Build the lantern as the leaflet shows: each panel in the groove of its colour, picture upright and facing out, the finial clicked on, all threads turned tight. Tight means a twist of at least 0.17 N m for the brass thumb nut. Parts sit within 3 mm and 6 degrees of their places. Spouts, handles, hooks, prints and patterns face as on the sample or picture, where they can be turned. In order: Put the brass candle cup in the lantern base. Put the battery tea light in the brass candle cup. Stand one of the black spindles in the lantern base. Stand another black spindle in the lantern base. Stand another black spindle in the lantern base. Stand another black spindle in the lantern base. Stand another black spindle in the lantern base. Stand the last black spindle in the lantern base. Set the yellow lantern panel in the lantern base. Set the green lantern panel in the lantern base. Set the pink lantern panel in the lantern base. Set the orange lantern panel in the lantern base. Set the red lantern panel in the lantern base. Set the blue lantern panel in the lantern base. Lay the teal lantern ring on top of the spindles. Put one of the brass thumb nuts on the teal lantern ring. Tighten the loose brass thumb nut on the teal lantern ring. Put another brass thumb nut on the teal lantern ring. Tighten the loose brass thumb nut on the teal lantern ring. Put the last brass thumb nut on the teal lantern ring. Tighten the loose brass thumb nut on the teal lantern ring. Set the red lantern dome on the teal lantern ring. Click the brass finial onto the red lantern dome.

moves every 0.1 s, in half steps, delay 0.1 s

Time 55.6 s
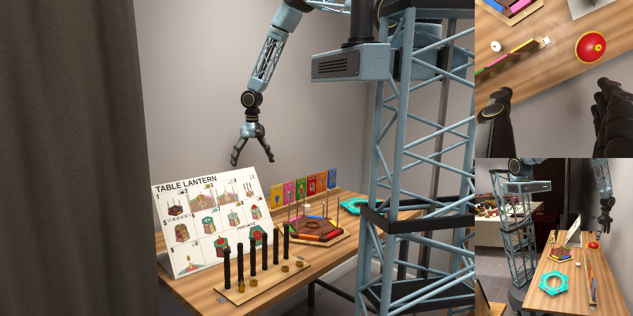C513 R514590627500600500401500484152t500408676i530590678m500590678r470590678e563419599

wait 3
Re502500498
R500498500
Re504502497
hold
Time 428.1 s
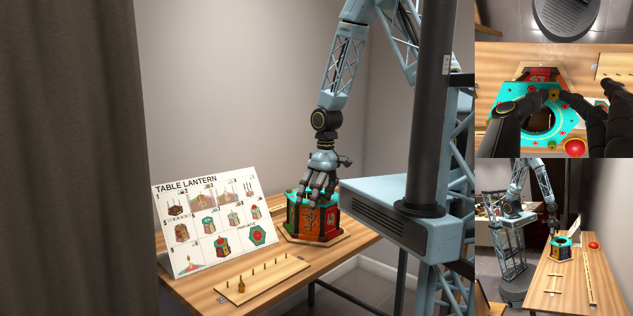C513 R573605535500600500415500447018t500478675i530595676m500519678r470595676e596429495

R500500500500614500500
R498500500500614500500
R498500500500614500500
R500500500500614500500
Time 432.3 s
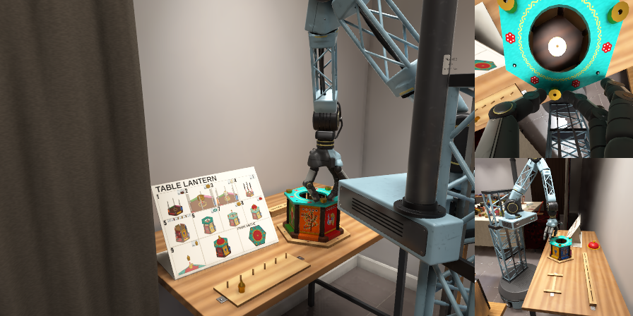C513 R573604535500600500596500528029t500474675i530595676m500527678r470595676e559437475

R500500500500390500500i500520488r500516490
R502500500500388500500i500516489m500499500r500516489
R502500500500388500500i500511491r500513490
R500498500500388500500r500510492
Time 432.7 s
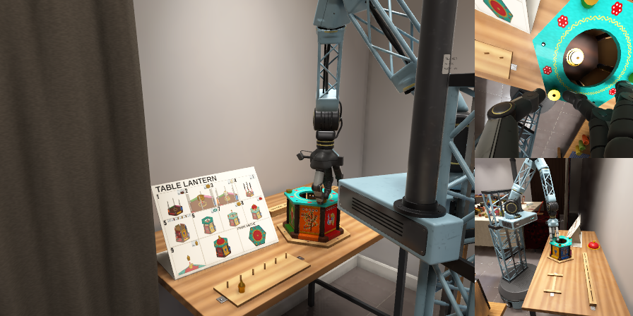C513 R573604536500600500550500587031t500472675i530617664m500527678r470614665e569433480

R500500500500386500500e542490519
R500500500500384500500i500502498r500504496
R502500498498382500500
R502498500500382500500
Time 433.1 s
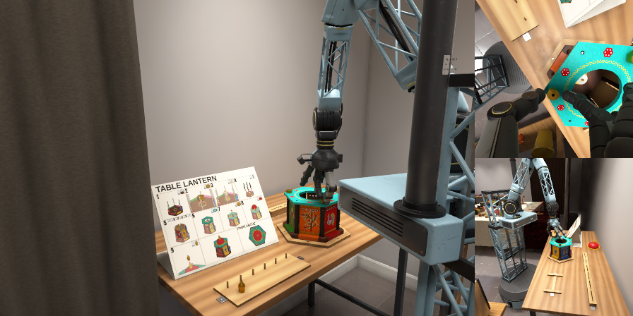C513 R573604535500600500472500596030t500472675i530624658m500526678r470621660e578431485

R502498502500382500500
R500500500500382500500
R500500500500380500500
R500500500500380500500
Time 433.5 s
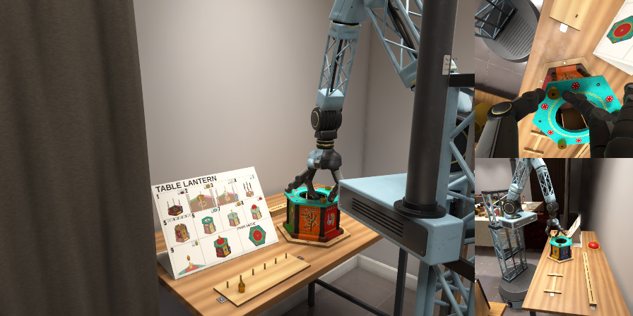C513 R573604535500600500410500544030t500472675i530624657m500526678r470621660e587429490

R502500500500382500500e534498518
R500500500500382500500
R500500500500382500500
R502498500500382500500
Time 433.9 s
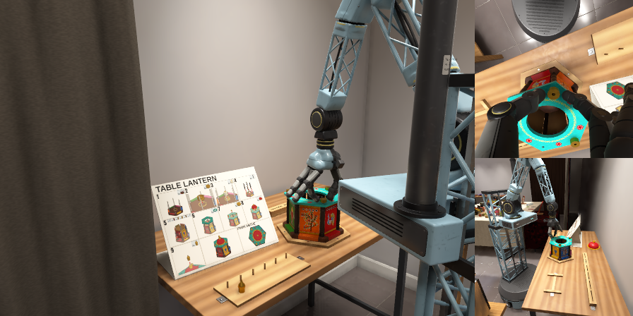C513 R573604535500600500407500463030t500472675i530624657m500526678r470621660e594429494

R502500500500382500500
R500500500500382500500t500499500r500504496
R500502500500382500500t500503500m500497500e533504522
R500502500500382500500t500506500m500493500
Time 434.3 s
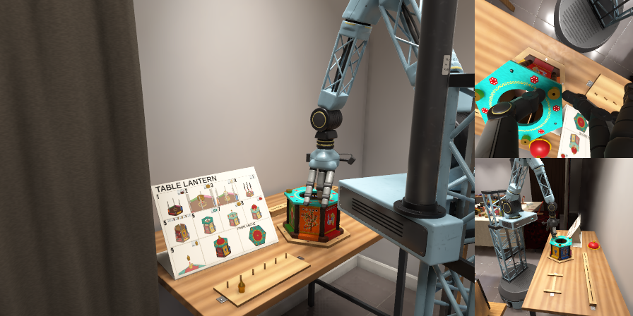C513 R573604535500600500465500406030t500472675i530624657m500526678r470621660e603429498

R500504500500408500500t500510500m500490500r500504496
R500502500500450500500t500501500m500497499r500504497
R500500500500512500500t500502499i500496504m500494497r500502499
R500500500500570500500t500504498i500493506m500489496r500497502
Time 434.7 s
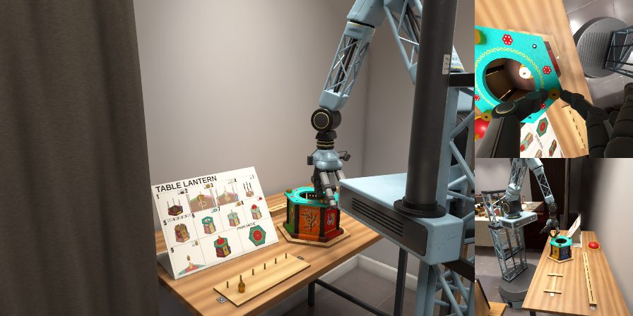C513 R573604535500600500527500404021t500477676i530624657m500522679r470621661e608430502

R500502500500608500500i500493506r500491507
R500500500500620500500t500506498i500492506m500490497r500490508
R500500502500622500500i500492506r500494504e457498476
R500500502500620500500i500492506r500498502
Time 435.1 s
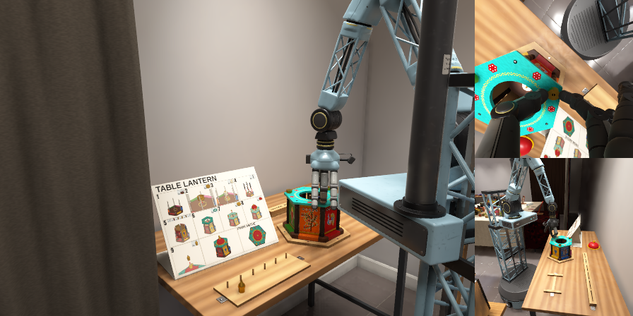C513 R573605535500600500466500406018t500478675i530617663m500519677r470612668e602429499

R500500500500618500500i500492505r500498501
R500500500500618500500i500492505r500495503
R500500500500620500500i500492505
R500500500500620500500i500492505r500495503e456502478
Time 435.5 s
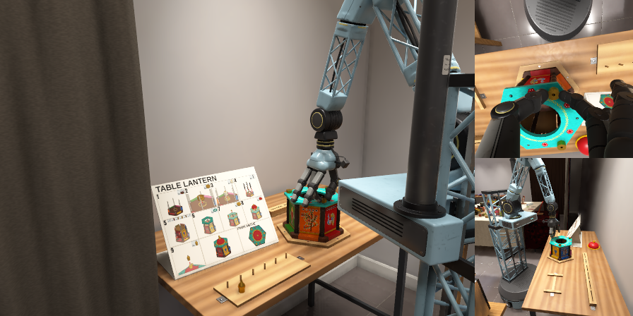C513 R573605535500600500408500462018t500478675i530607670m500519677r470608670e595429495

R500500500500618500500
R500500500500618500500r500497502
R500500500500618500500
R500500500500618500500e455508476
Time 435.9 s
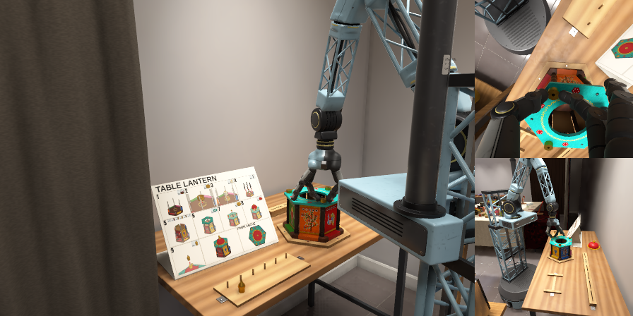C513 R573605536500600500410500543018t500478675i530600674m500519677r470603673e587430490

R498502498500618500500
R498500498500620500500t500506498r500501499
R500500500500620500500
R500500500500618500500e449514475
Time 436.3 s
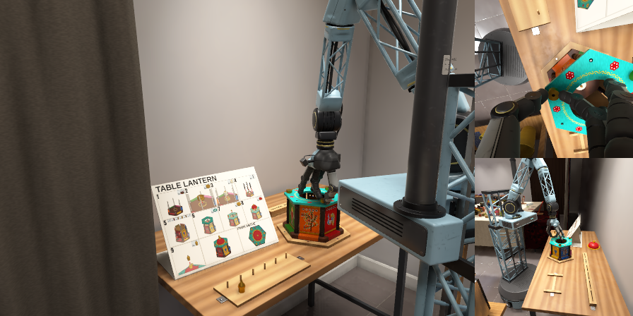C513 R573605536500600500471500596018t500478675i530600675m500519677r470602674e578431486

R498502498500616500500r500498501
R498502498500614500500
R500502498500614500500
R500500500500610500500m500490497r500497501e447522471
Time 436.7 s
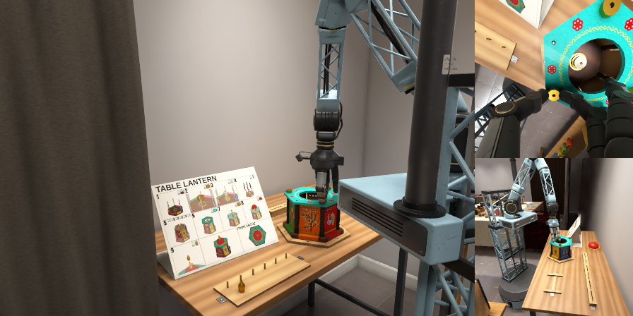C513 R573605536500600500550500587018t500479675i530600675m500520677r470602674e568434481

R498500500500608500500
R498502498500606500500
R500502498500604500500r500497501
R500502498498602500500t500504499m500489496r500496502e445530475
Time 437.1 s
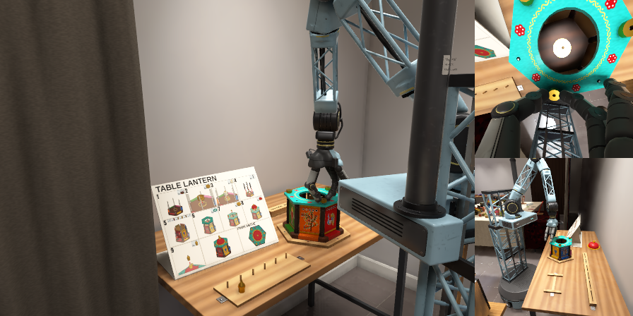C513 R573605536500600500596500528018t500479674i530600675m500520678r470599675e558438475

R498502498498602500500
R498502498500602500500
R498502498500600500500r500499500
R500502498500586500500e454532478
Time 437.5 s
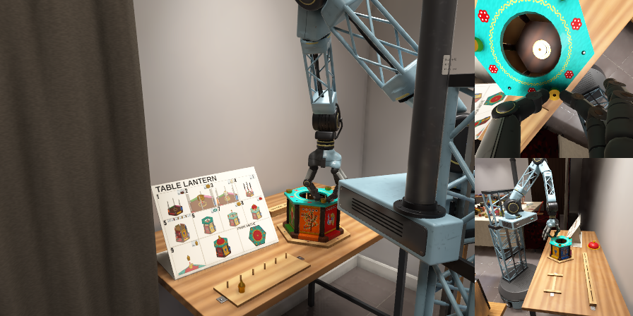C513 R573605536500600500591500458018t500480674i530600675m500521678r470595676e548444470

R498502498498550500500
hold
hold
hold
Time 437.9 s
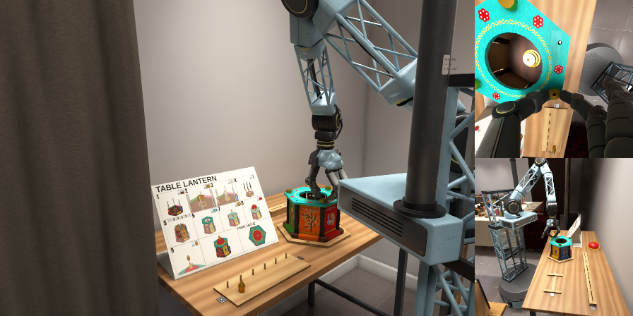C513 R573604536500600500567500425017t500479674i530600675m500520678r470594676e542448467

R498502500500502500500t500503499m500490497
R498502500500498500500t500501500m500496499
R498500498500466500500t500499500m500499500
R500500498500426500500m500501500
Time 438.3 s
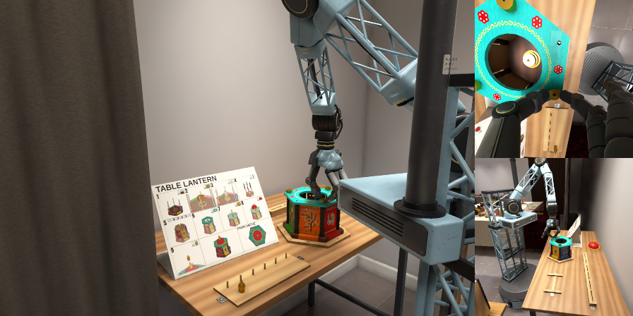C513 R573604536500600500566501425018t500479674i530600675m500521678r470594676e542448467

R502498500500402500500t500499500
R502500500500396500500t500498500m500500499e549470524
R500500500500394500500t500497500m500501499
R498500498500394498500t500496500m500502499
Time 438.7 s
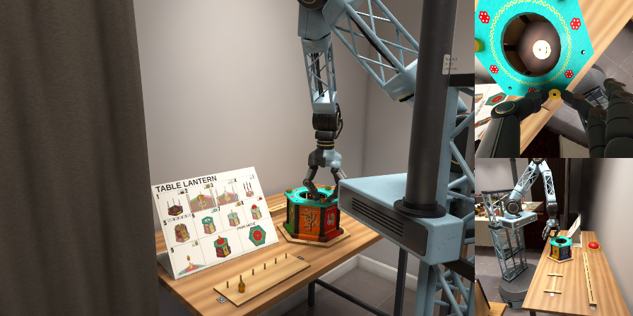C513 R573604536499600500596501473022t500478675i530600675m500523678r470594676e551442471

R502498500500396500500t500498500m500502500
R502498500500396500500
R500500500500394500500t500499500i500510494r500512494
R500500500500390500500t500498501i500514491r500520489e543482526
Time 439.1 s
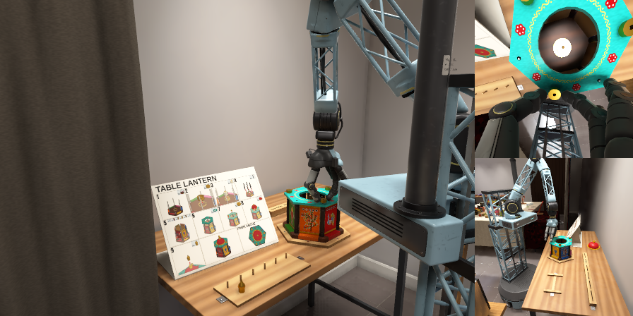C513 R573604536500600500589500545026t500475675i530600675m500525677r470594676e561437476

R500500500500388500500t500497501i500515490r500520488
R500500500500386500500i500514490m500501501r500518488
R500500500500386500500i500512490r500512491
R502498500500386500500i500509493m500501500r500508493
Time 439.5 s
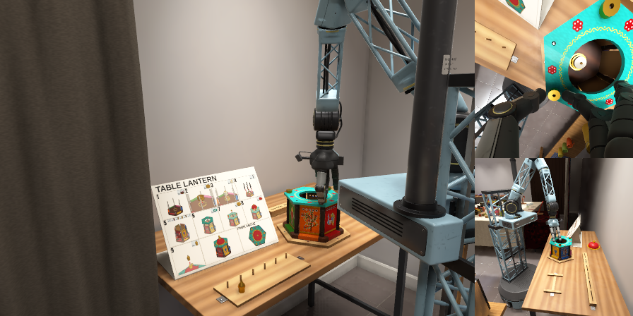C513 R573604535500600500532500595029t500473676i530615665m500525678r470616664e570433481

R502498500500384500500i500505495r500503497
R502500500500382500500r500504496
R500500500500382500500i500501499r500503497e540494521
R500500500500382500500
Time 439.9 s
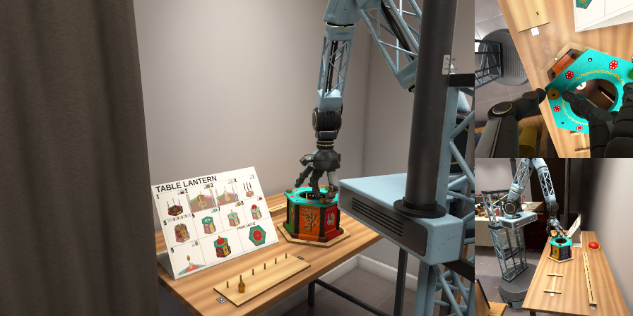C513 R573604535500600500453500588030t500472676i530623658m500526678r470620661e580430486

R500500498500382500500r500503497
R502500500498382500500r500503497
R502498500500382500500r500503497
R500498500500382500500
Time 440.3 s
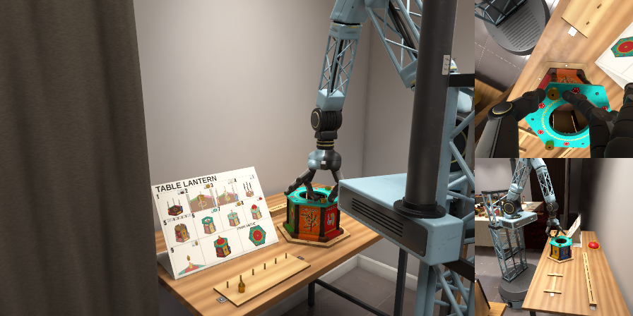C513 R573604535500600500403500525030t500472676i530625657m500526678r470619662e588429491

R500500500500382500500r500503497e534498518
R500500502500380500500
R500500500500380500500
R502500500500382500500
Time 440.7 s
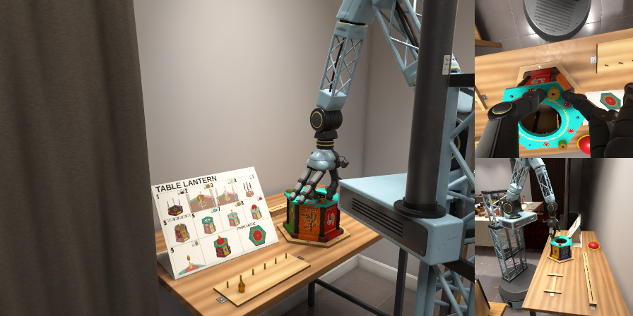C513 R573604535500600500417500445030t500472676i530624657m500526678r470616664e596429495

R502500500500382500500r500509492
R500502500500382500500t500503500m500497500
R500502500500382500500t500507500m500493500e535504523
R500502500500408500500t500510500m500490500
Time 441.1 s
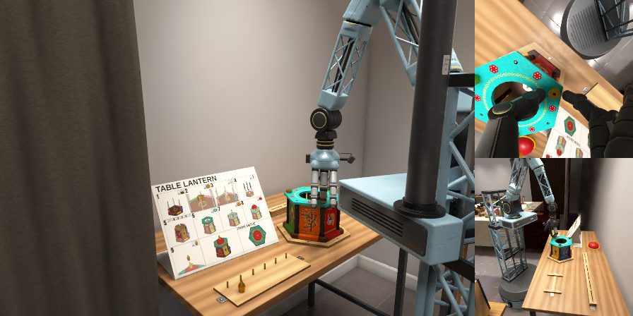C513 R573604536500600500485500401030t500473676i530624657m500526678r470618663e604429499

R500502500500450500500t500502499i500499501m500497499r500505496
R500502500500512500500t500503498i500495504m500493497r500502498
R500502498500570500500t500505497i500493506m500489495r500497502
R498502500500608500500i500492506r500493506
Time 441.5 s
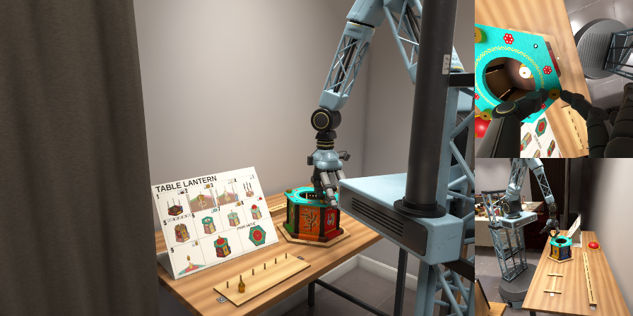C513 R573605535500600500522500403021t500477675i530623658m500521678r470621661e607430502

R498500500500620500500i500492506m500490497r500493505
R500500500500620500500t500506499i500492506m500491498r500495503e459498477
R500500500500620500500i500492505r500496503
R500500500500620500500i500492505r500493504
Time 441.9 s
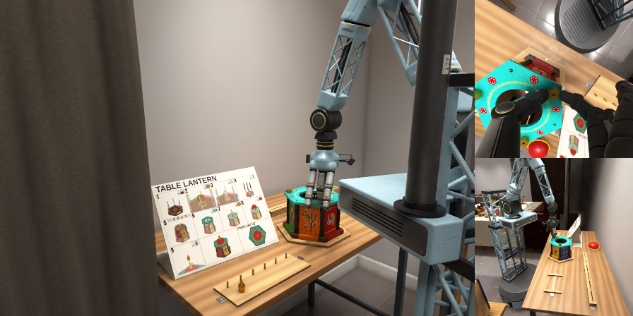C513 R573605535500600500447500415018t500478675i530614665m500520677r470611668e600429498

R500500500500618500500i500492505r500493504
R500502500500618500500i500492505r500496502e456502478
R500502500500618500500t500506498i500492505r500495502
R498500500500620500500i500491504r500495503
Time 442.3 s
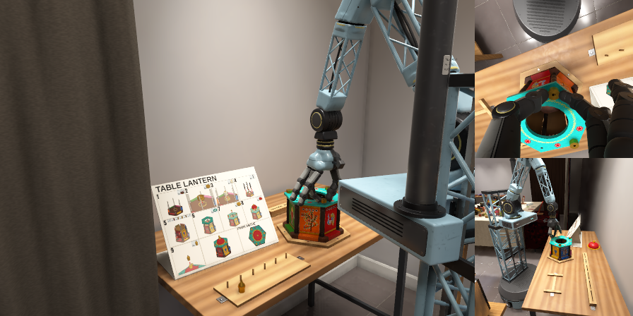C513 R573605535500600500402500482018t500478675i530604671m500519677r470604672e592429493

R500500500500620500500
R500502500500618500500i500495502r500495503
R498502500500618500500r500498501e452508478
R498502500500618500500
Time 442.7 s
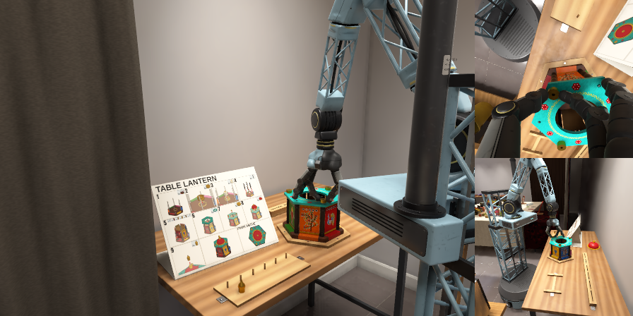C513 R573605536500600500421500561018t500478675i530596675m500519677r470599675e584430489

R498502500500618500500
R498502500500618500500
R498502500500616500500e451512476
R498502500500614500500
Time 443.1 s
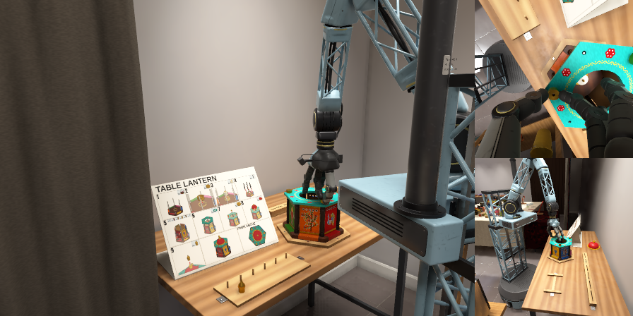C513 R574605536500600500491500600018t500478675i530595676m500519677r470598675e575432484

R498502500500612500500
R500502500500612500500e447520473
R498502498500610500500
R498502498500608500500
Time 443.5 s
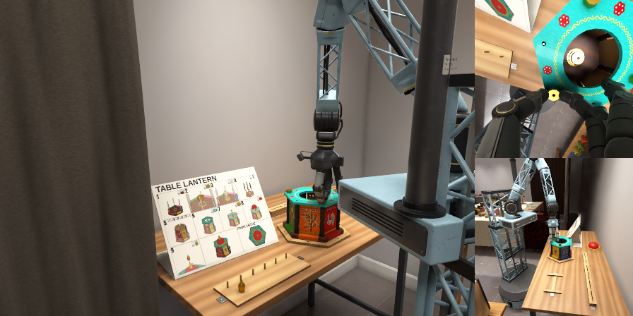C513 R574605536500600500565500576018t500478675i530595676m500520678r470598675e566435479

R500502500500606500500
R500502500500604500500m500490496r500499500e443528473
R500502500498604500500
R498502498498604500500r500499500
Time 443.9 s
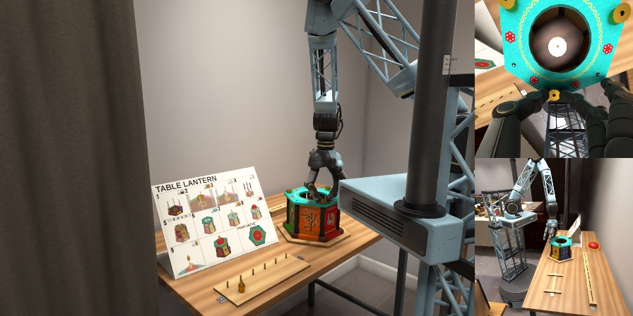C513 R573605536499600500599501512018t500479675i530595676m500520678r470598675e555439474

R500502498500602500500r500497501
R500502498500600500500e447536471
R500502498500588500500
R498502500498552500500
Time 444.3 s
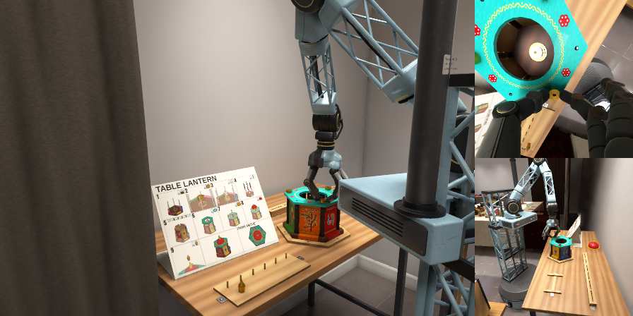C513 R574605536499600501583501444018t500479675i530595676m500521677r470595676e545446468

R498502498498518500500
R500502500
hold
R500500500500500500500
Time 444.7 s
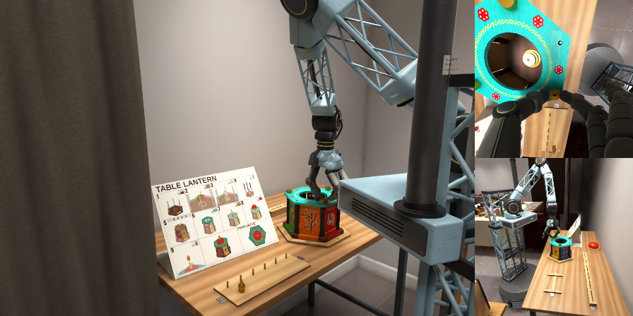C513 R573605536500600500567500426018t500480675i530595676m500521677r470595676e541449467

hold
hold
hold
hold
R498502498500502500500t500502499m500495498
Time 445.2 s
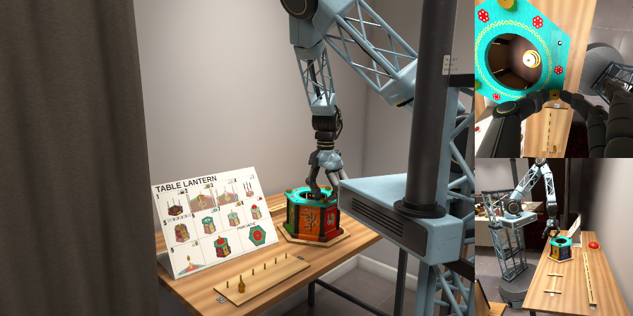C513 R573605536500600500566501425018t500480675i530595676m500521677r470595676e541449466

R498502498500498500500t500499500m500499500
R498500498500464500500m500501500
R500498498500426500500t500499500
R502498498500402500500t500499500m500501500e544468522
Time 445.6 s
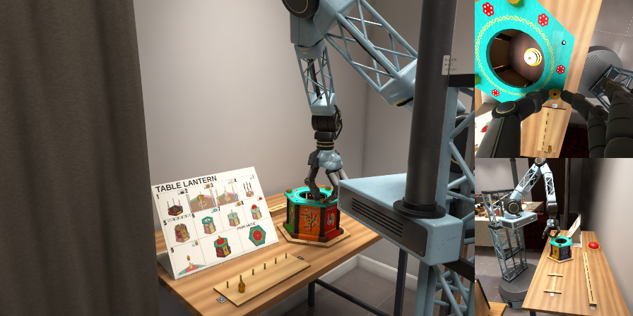C513 R573605535500600501576501435021t500479675i530595676m500523678r470595676e542448467

R502498500500398500500t500498500
R500500500500398498500t500496500m500502500
R500500500500400498500t500497500
R502500500500398500500i500502499r500502499
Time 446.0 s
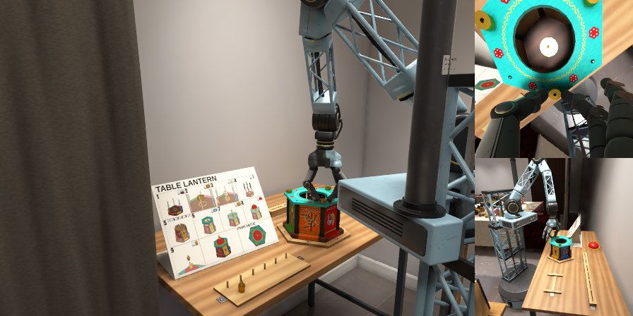C513 R573605536500600501600500500025t500476675i530595676m500524678r470595676e551441471

R500498500500394500500t500497500i500515492r500515492
R502498500500392500500i500517491r500520489
R500498500500390500500t500498501i500517490r500522486e547482524
R500500500498390500500t500498501i500515490m500501500r500516489
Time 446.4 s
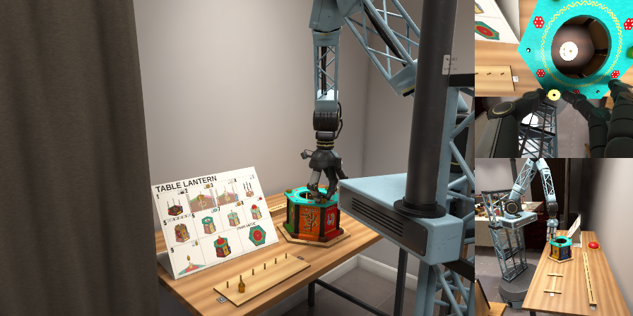C513 R573604536500600500574500567029t500473675i530608669m500525678r470610668e562436477

R500500500500388500500i500513490r500511491
R500500500500388500500i500510492
R502500500500386500500r500502498
R500500500500384500500
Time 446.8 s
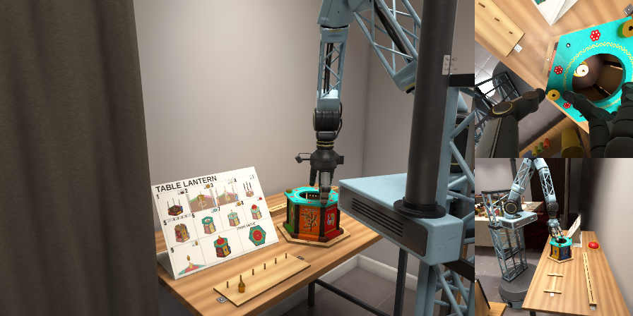C513 R573605535500600500505500600031t500472676i530623659m500526678r470620661e572433482

R500498500500382500500r500503497e544490522
R502498498498382500500i500501499r500505496
R502500500500382500500
R500500502500382500500r500503497
